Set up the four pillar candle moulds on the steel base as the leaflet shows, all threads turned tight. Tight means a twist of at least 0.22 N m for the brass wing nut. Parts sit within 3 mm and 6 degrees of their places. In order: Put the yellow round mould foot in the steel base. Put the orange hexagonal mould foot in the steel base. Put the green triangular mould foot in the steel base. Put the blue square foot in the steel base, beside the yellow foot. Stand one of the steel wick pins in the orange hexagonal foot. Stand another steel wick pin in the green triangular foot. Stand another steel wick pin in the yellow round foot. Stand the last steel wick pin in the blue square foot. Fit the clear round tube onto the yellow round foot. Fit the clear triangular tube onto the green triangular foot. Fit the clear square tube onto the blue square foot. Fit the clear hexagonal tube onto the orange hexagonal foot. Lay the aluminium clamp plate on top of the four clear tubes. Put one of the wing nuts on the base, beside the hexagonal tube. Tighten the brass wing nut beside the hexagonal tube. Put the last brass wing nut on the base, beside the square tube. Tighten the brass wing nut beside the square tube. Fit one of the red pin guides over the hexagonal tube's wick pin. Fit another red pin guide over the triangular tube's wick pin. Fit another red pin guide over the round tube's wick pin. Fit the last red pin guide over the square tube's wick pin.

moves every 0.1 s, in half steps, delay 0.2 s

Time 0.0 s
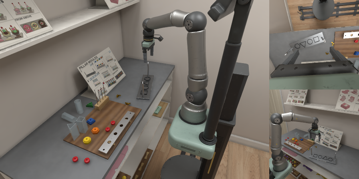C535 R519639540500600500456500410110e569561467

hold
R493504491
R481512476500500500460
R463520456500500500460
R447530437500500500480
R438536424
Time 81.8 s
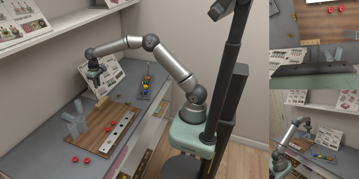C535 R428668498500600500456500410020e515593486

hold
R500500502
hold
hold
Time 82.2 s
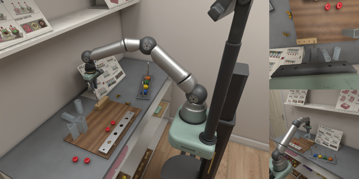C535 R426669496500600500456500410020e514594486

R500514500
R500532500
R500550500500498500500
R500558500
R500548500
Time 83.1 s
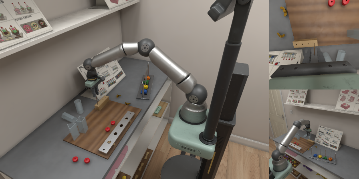C535 R426683496500600500457500410020e512597488

R500500500500500500480
R500500500
hold
hold
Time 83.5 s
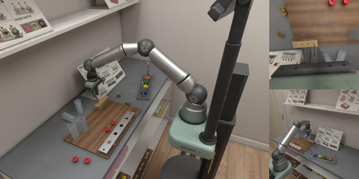C535 R426683496500600500457500410004e512597488

hold
hold
R500482500
R500462500
R500446500
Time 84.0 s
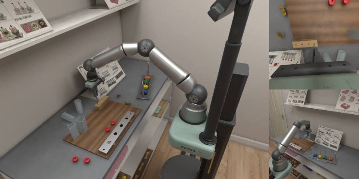C535 R426682496500600500457500410004e512597487

R504440502
R526446513
R553458527
R576472538
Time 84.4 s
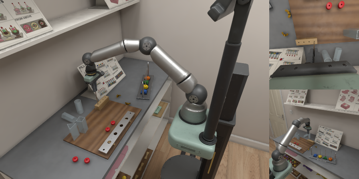C535 R428670498499600500457500410004e516592486

R589482547500500500500e576448516
R594490551e578452514
R596494550500500500500e575454506
R596498548e572458499
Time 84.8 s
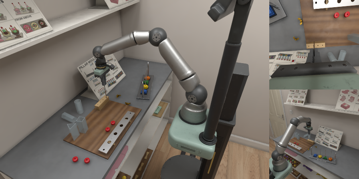C535 R447666507499600500457500410004e532580489

R596498550500500500500e570464495
R596500550e568468493
R598500550500500500500
R596502548
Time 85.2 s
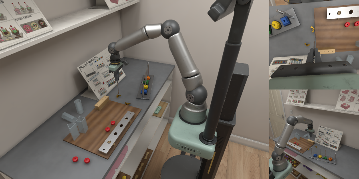C535 R468665518498600500457499410004e548572488

R596502550500500502500
R596502550
R596504548
R594510549
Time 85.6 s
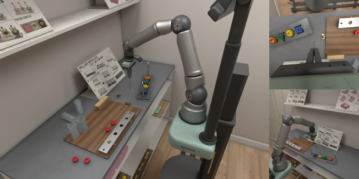C535 R490666528497600500457499410004e560567484

R589514547500500500500
R568518535
R542520522
R519514512
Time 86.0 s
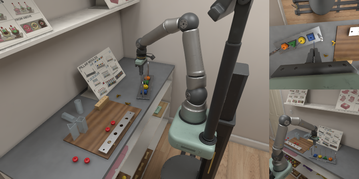C535 R509669538496600500457499410004e567565482

hold
hold
R500500498
hold
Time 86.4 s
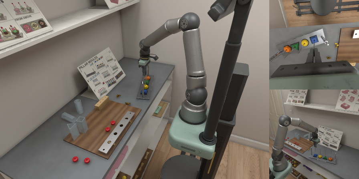C535 R511670539497600500457499410004e567565483

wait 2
R498518500500502502500
R498536498
R498540498
R500534500502500500500
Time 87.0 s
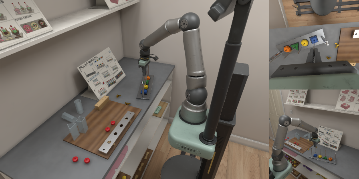C535 R511673539496600500456499410004e566566485

R500532500
R500528500
R500516500
hold
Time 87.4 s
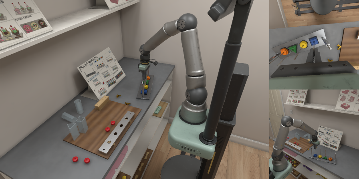C535 R510681539496600501456499410004e565568488

hold
R500500500500500500516
hold
hold
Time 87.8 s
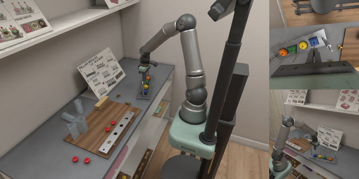C535 R510682538496600501456499410015e564568488

hold
R500490500
R500470500
R496452498
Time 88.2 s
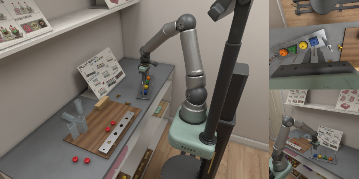C535 R510682538496600501456499410020e565567488

R489444495
R466452485500500500538
R431470473500498502500
R406488462500494504500e475510515
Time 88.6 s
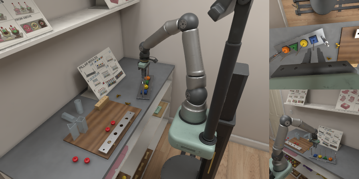C535 R507670537496600502456499410034e566565483

R399498458501494506500
R399504458501494506500
R397508458501492506500
R399508460503492506500
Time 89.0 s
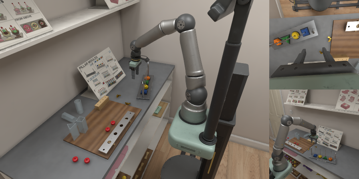C535 R485669529492600502460498408058e558568486

R399508458503492508500
R397510456503492508500
R397512458503494508500
R397512458503494506500
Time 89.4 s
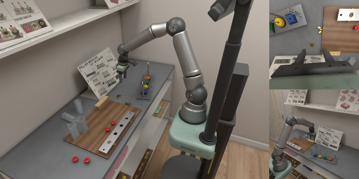C535 R466671521488599503465498406058e547573490

R399512460503492506500
R399510458501492508500
R399510458501492508500
R399512458503492508500
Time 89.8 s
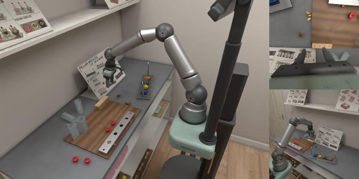C535 R443673512484599504470499404058e532582491

R399512458503494508500
R399512458503494508500
R397514460505492506500
R399518460503492506500
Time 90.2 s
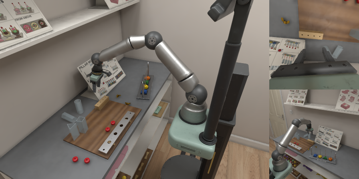C535 R421676503479598504475499403058e517593488

R401522460503494506500
R418526466503496506500
R441528476
R469520489
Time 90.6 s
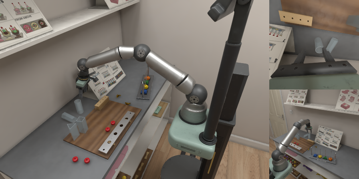C535 R399680495476597505481500402058e501610482

R488510497
hold
hold
hold
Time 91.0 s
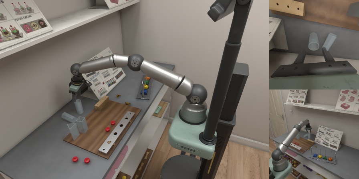C535 R393684492474597505481500402058e497615480

hold
R500524500
R498550500
R498556502
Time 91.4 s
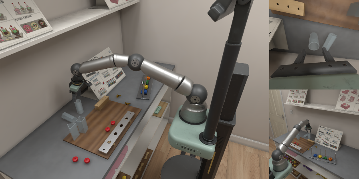C535 R393685492474596505481500402058e497616481

R500544500e495518511
R502524500
R500508500
hold
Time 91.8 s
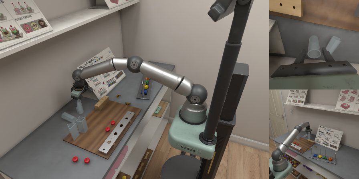C535 R393695493474596505481500402058e496619482

R500500500500500500460
R500500500500500500460
R500500500500500500460
R500500500500500500490
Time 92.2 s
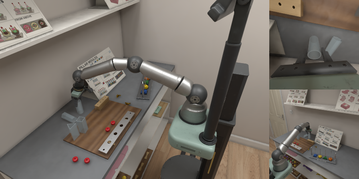C535 R393695492474596505481500402043e496619482

R500498500500500500490
R500498500500500500490
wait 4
R502482502
R509462505
R532442517
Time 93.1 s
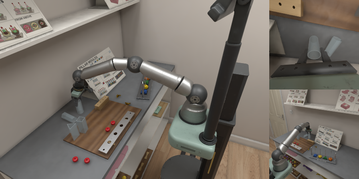C535 R393695493474597505481500402043e496619482

R555436530
R573438541
R581450544
R583458546
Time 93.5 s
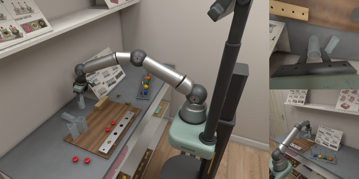C535 R401682497474596505481500402043e507603487

R585462547
R588466549
R590468549
R590470549
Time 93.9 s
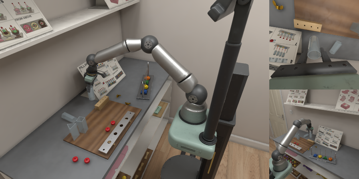C535 R423672508474596505481500402043e523588491

R588472549
R588472549e573462510
R589470547
R590470549
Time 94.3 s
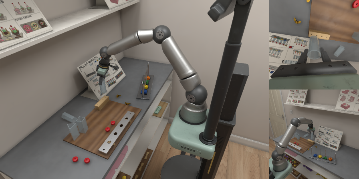C535 R440667518474596505481500402043e540578493

R588472549
R588472549
R590472549
R589470547
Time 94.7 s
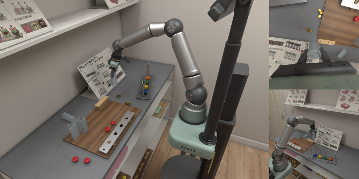C535 R460660528474596505481500402043e554571491

R588470549
R588472549
R590474549
R590474549
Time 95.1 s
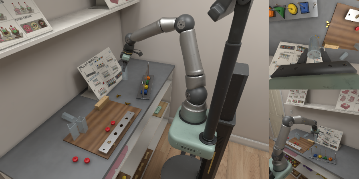C535 R479654539474596505481500402043e566567486

R590476549
R590480549
R587486547
R566498537
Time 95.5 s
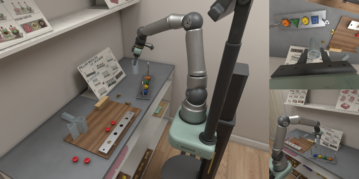C535 R499648549474596505481500402043e573564481

R541508524500500500500
R519508512
hold
hold
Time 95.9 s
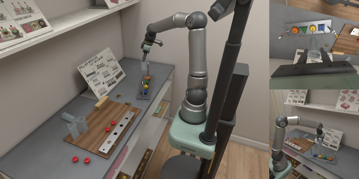C535 R512648556474596505481500402043e576564481

hold
hold
R502516500e507502509
R504534500
R504556502
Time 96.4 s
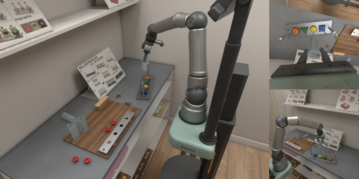C535 R512649556474596505481500402043e576564482

R502572498
R500582500
R498586500
R496590500
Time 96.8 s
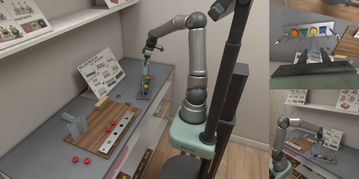C535 R513665556474596505481500402043e576566488

R498586500
R498570500
R500550500
R502534498
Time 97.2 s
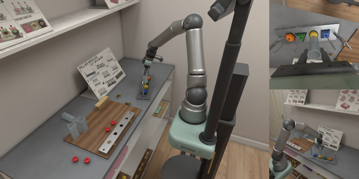C535 R512681556474596505481500402043e574571498

R502522500
hold
R500502500
hold
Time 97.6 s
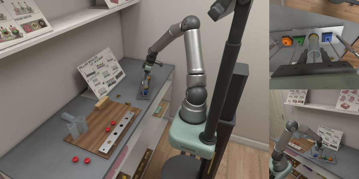C535 R512688556474596505481500402043e574573501

hold
R500502500500500500510
R500500500500500500509
hold
R500500500
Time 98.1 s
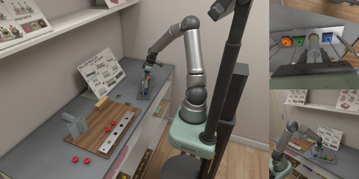C535 R512688556474596505481500402053e574573501

R500490500
R500470500
R498442496500498500511
R493414493
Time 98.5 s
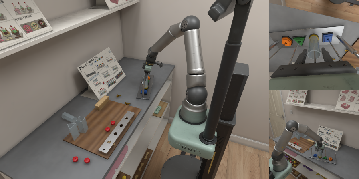C535 R512687556474596505481500402052e574572500

R482406478
R463416458500498500500
R445436439500496500500
R436456428498496500500
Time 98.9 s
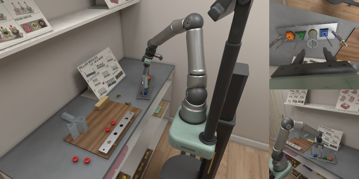C535 R510669552474596505482500402063e574566487

R431476421498494500500
R429490419500494500500
R429500419500496500500e483500490
R427506419500496500500
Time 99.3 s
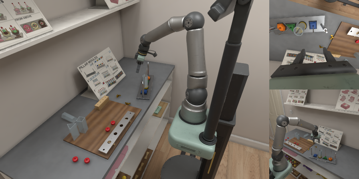C535 R495660536474596504486500401063e570564479

R429510419500494500500
R427512417500494500500
R429514419500496500500
R429514419498496500500
